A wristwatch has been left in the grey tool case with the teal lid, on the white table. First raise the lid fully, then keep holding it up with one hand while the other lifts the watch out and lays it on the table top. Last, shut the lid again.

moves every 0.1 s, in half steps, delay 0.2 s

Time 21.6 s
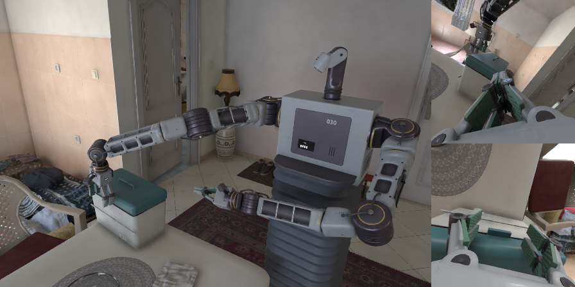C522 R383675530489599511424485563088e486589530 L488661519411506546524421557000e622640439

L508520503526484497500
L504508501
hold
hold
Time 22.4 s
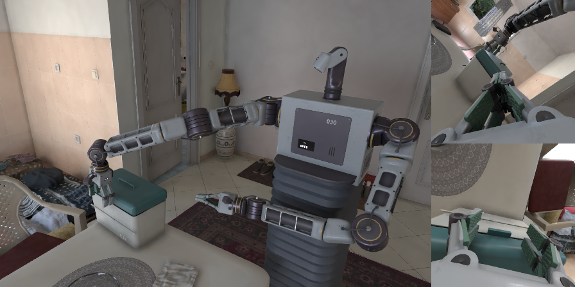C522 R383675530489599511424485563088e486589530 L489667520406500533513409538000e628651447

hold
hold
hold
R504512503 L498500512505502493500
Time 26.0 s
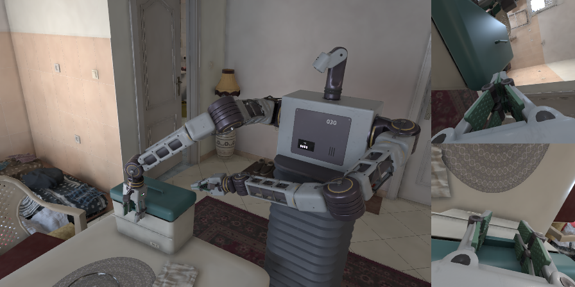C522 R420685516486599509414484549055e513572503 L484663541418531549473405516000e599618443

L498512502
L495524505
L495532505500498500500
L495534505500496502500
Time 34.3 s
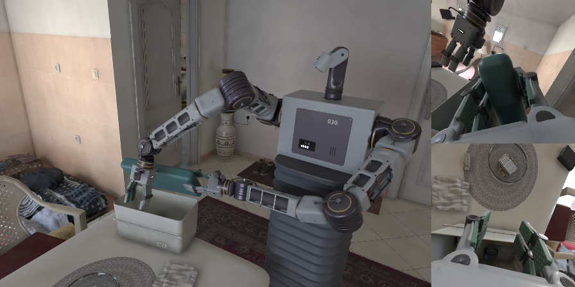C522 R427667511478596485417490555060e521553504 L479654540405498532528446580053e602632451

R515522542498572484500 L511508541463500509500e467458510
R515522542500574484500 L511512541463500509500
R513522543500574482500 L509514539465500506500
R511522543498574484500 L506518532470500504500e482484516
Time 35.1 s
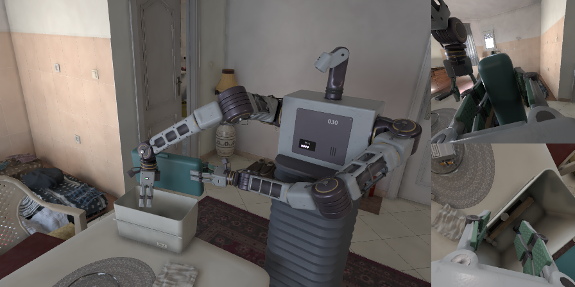C522 R433674528492600499500501600060e517565502 L484652552406497533533483593053e595625456

R506510519499532492500
R503506510500516496500
hold
hold
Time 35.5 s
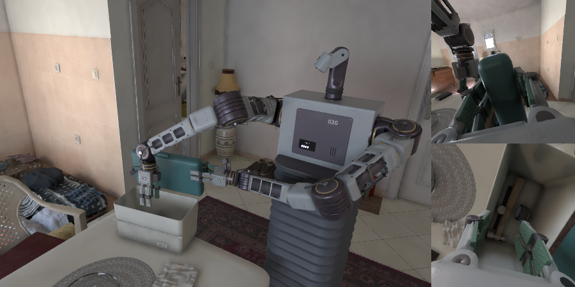C522 R435677533500600500533500595060e515568503 L484652552406497533533483593053e595625456

hold
hold
R498504502
R496506502
hold
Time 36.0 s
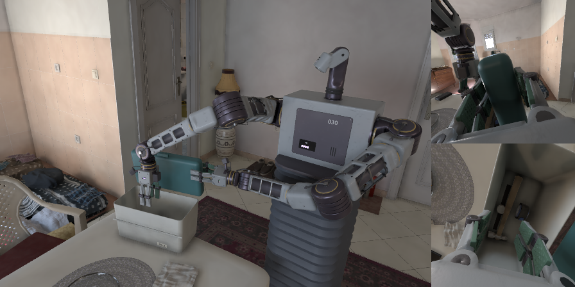C522 R434677533500600500533500594060e515568503 L484652552406497533533483593053e595625456

R498502502
hold
hold
R487512506501502506460
R469526512499502512460
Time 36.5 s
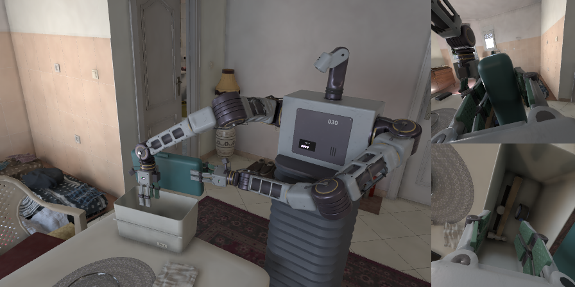C522 R434677533500600500533500594060e514568503 L484652552406497533533483593053e595625456

R450542518498504518460
R434556524499506524460e466532518
R433572525499506528474
R438586520500504530500
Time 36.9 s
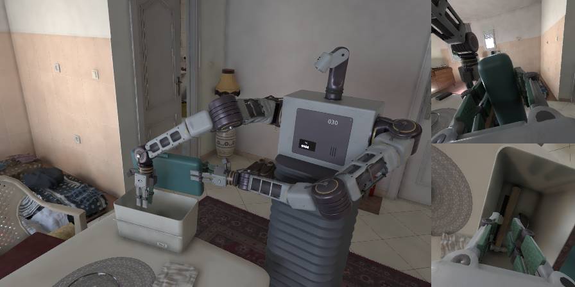C522 R422686537486599500536505593000e509573506 L483652552406497533533483593053e595625456

R449596514502504532500
R457596509502504530500
R468584506501502524500e495574505
R480570504500500516500e511584495
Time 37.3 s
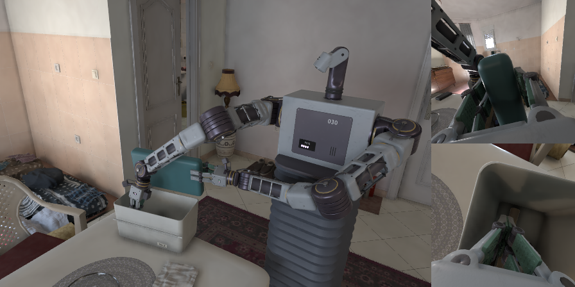C522 R413703539468595501536511593000e503586509 L483652552406497533533483593053e595625456

R490558501499500510500e515578494
R498552500e508558501
R500544500e503538506
R502538500e506538503
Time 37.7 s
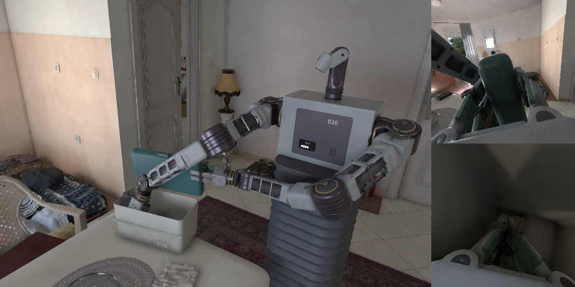C522 R409717540461592501536514592000e505601509 L483652552406497533533483593053e595625456

R500524500502500500500e512532499
R502512502502500500531e512522497
R502504504504500500500e511510495
R503500508506500499500
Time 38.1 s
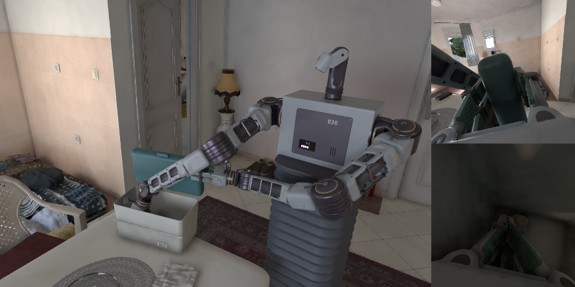C522 R410721540461592502536513592007e506608510 L483652552406497533533483593053e595625456

R505500507506500497500
R505500507506500497500
R503502506
R503502506504500500500
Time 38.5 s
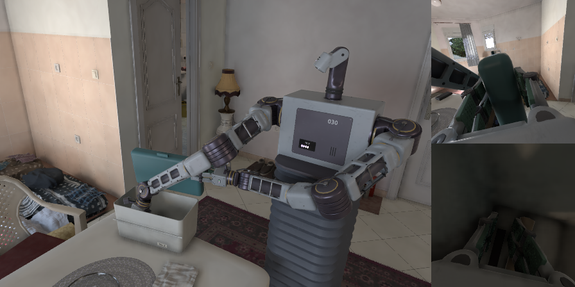C522 R410721541462592506536509593031e507608509 L483652552406497533533483593053e595625456

hold
hold
hold
R498508498
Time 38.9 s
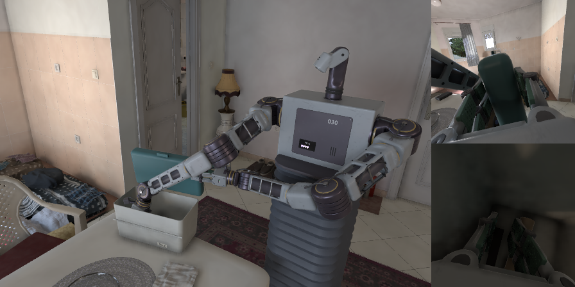C522 R411721542462592508536507593031e508609509 L483652552405497533533483593053e595625456

R497516494
R500520496
R500520498
R502518500
R502518500498500500481
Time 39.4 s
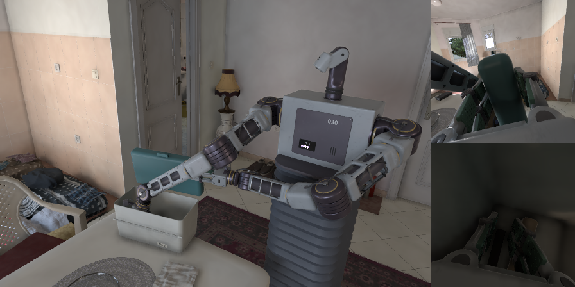C522 R410723541462592508536507593031e508611509 L483652552406497533533482593053e595625456

hold
hold
R499516494
L497518504
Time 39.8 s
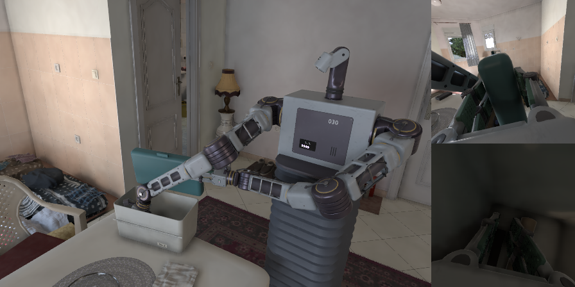C522 R410723542463592509536506593022e507611510 L483652552406497533533482593053e595625456

hold
hold
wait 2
R499508494 L497518504492500497500
R499498494
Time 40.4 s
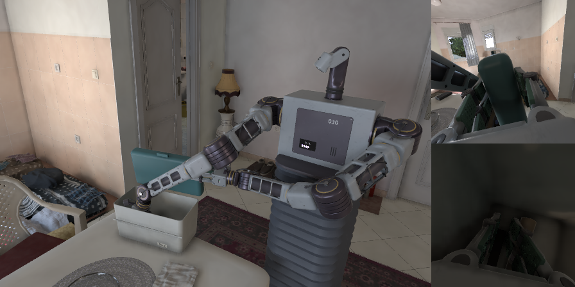C522 R410723542463592508536506593021e507611510 L483652552406498533533483593053e595625456

R500488496498500500500
R500476502
R502460504 L496518502
R502446504
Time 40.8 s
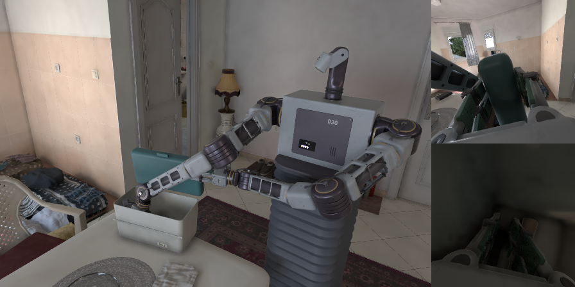C522 R410719540462592507536507593021e508609508 L483652552406498533533483593053e595625456

R502448504
R500460502
R500478502
hold
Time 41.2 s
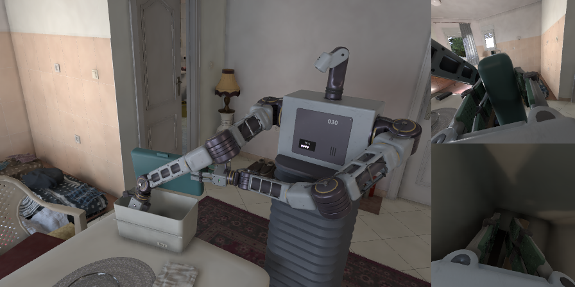C522 R410709541462592507536507593021e510602505 L483652552405498533532483593053e595625456

hold
hold
R500484502
R502462502e499468494
R502432502
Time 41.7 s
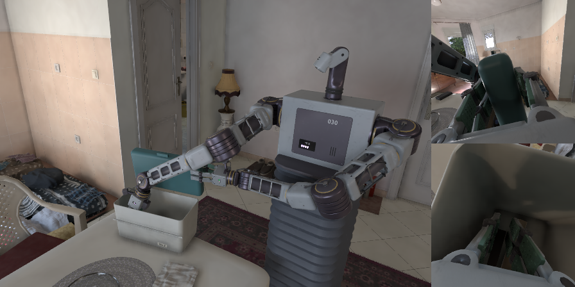C522 R410709541462592507536507593021e510601505 L483652552405498532532483593053e595625456

R502412504
R502398504
R500394504
R495394493502500498500
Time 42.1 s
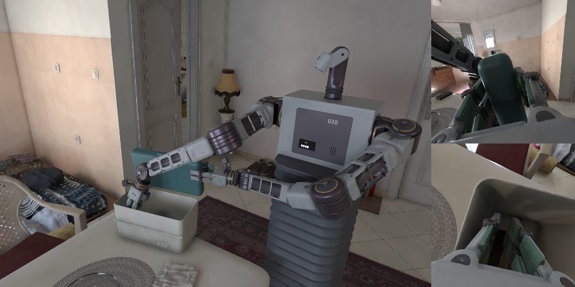C522 R410690542462592507536507593021e513589501 L483652552405498532532483593053e595625456

R487402479504502498500
R472432449505504495500
R456466423507504495500
R449498412511504495500
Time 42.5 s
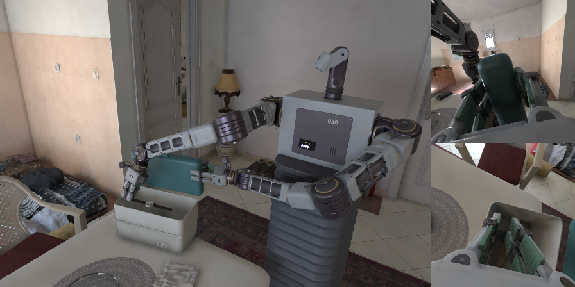C522 R407670536464593510537505593021e516582499 L483652552405498532532483593053e595625456

R451520415510506497500
R464554440508504499500
R480586468504502500500 L496518502
R493610491502500500500
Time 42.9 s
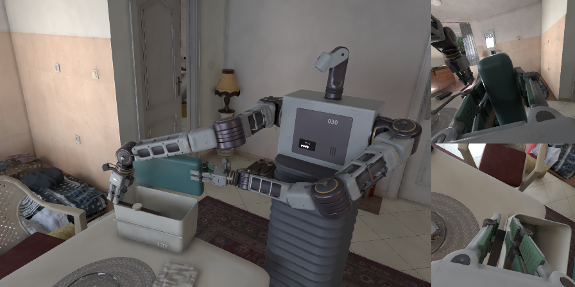C522 R398672520467593518541497591021e513592502 L483652552405498532532483593053e595625456

R500614500
R502616504
R504614503500500498500
R503612508
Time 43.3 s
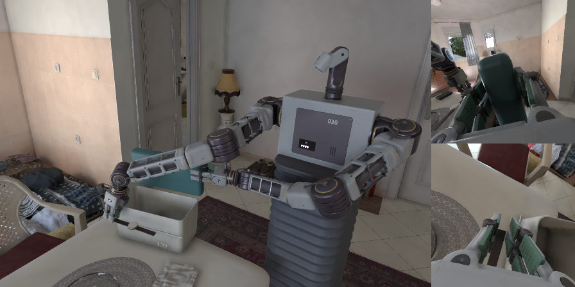C522 R397697518468592520541494591021e509607507 L483652552405498532532483593053e595625456

R503606506
R503588506
R502566504500498500500
R502546502
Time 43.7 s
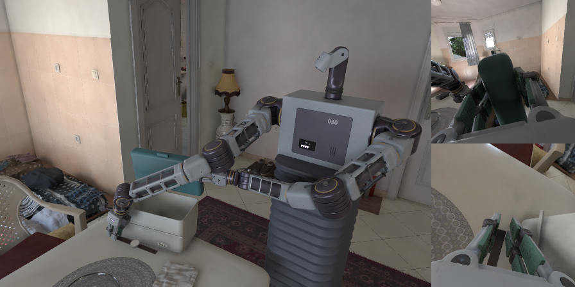C522 R397718519468592521541493591021e505620516 L483652553405498532532483593053e595625456

R502536502
R500522502
hold
hold
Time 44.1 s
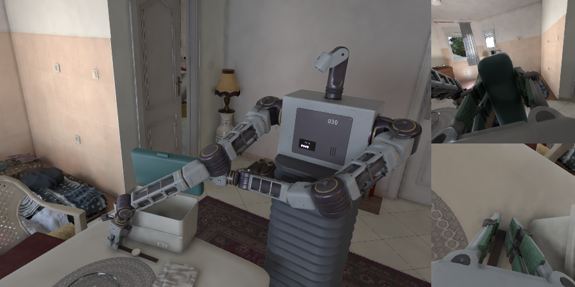C522 R397724519468593521540493591021e503624521 L484652553405498532532483593053e594625456

R502516502500502500513
R502514502
R502510502
R502502502
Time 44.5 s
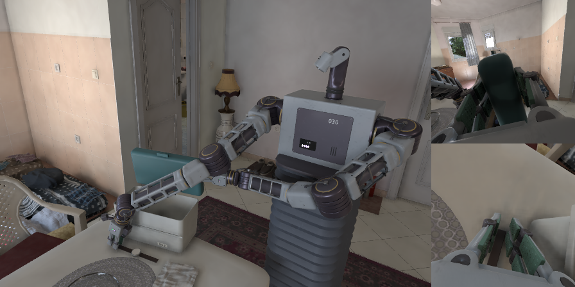C522 R397724519468593521541494591028e503624522 L483652552405498532532483593053e595625456

R502486502
R502470498
R501454494
R505448489 L496518500494502497500
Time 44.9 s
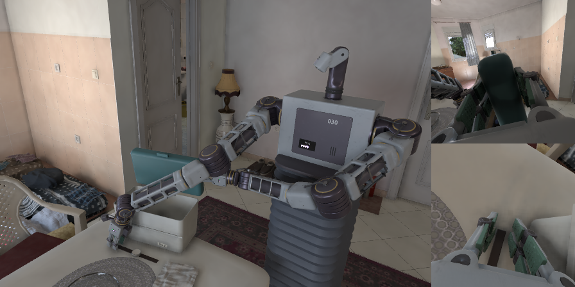C522 R397722519468593521541494591034e504622519 L483652553405498532532483593053e595625456

R512440482 L493518493500502496500
R521432473500498500500e528448450 L490518485507502493500
R530422464502494500500e540440445 L486518471519502490500
R536416461502488500540e545434444 L483520462527502487500
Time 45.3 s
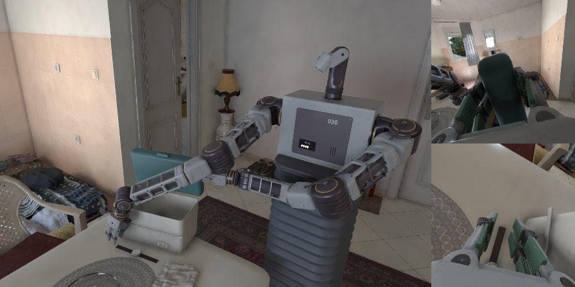C522 R399709515468593520540494591035e509614509 L483652552405498532532480593053e595625455

R536420469504472498540e542416450 L483522462527502487500
R536432481506456497540e537414459 L484522466523502487500
R533444490506448497540e529414472 L486522469519502490500
R530456496506448497500e516422484 L487524473517502490500
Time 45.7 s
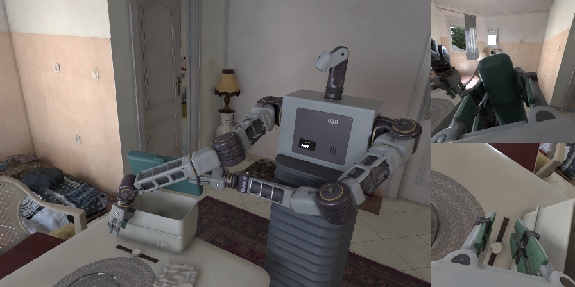C522 R407692508465592516522492597066e518597499 L480653544405498532530458586053e600630453

R524462499505448495500e507430495 L489524475515502490500
R524470501505448495500e506440499 L489524475515502490500
R524468501506448497500e502436504 L489524475517502490500
R525466503506446497500e503440506 L489524475515502490500
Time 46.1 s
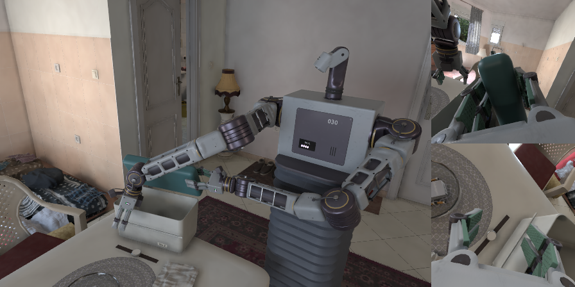C522 R412684507463593506488489599088e521582496 L479654540405498533528445579053e604635452

R525464503505446495500e497444510 L489526477515500490500
R527464503505444495500 L489526475517500490500
R526464501506444497500 L489528475517500490500
R529464503506440497500 L491530475517500490500
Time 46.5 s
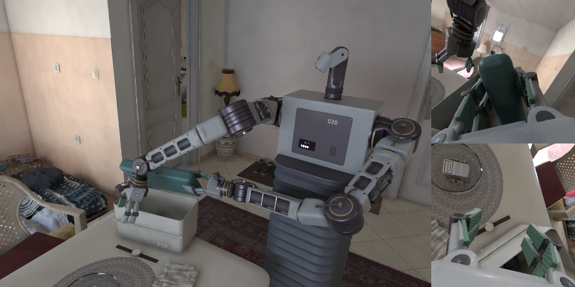C522 R417676507465594495451486586088e522568498 L477657535406499533525431568053e608640453

R530460500505436495500 L489532473521500489500
R529462503505440495500 L488536471525500489500
R524470501504452498500 L488538471525500489500e516526516
R516482502502470498500 L491538473525500489500
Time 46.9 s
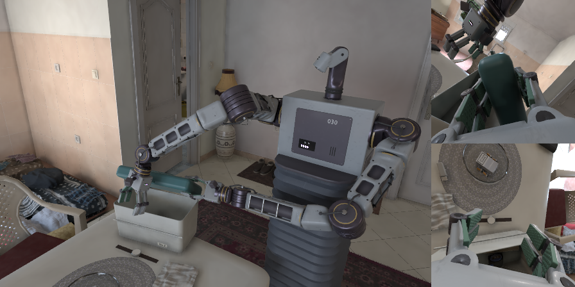C522 R422668508472595485419485556088e522558501 L475661530406499533520418553053e613647456

R508492501502486498500 L491540473527500489500
L491540475523500489500
L494534481517498492500
L496526486509498493500
